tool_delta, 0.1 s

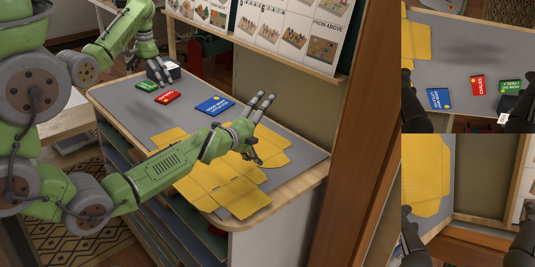R 169 574 867, 67 26 69, 14 -96 23, 126, tips 18 -100 127, 18 101 129, -18 101 129, -18 -101 129. L -199 563 1184, 0 100 0, -69 0 72, 126, tips 18 101 127, 18 -102 129, -18 -102 129, -18 102 129. Base. Camera 718, -1 56 83, 100 2 0

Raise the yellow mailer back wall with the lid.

R501469494526507505500t500499499i500500500m500500500r500500500 L500500500500500500500t500500500i500500500m500500500r500500500 B500500500
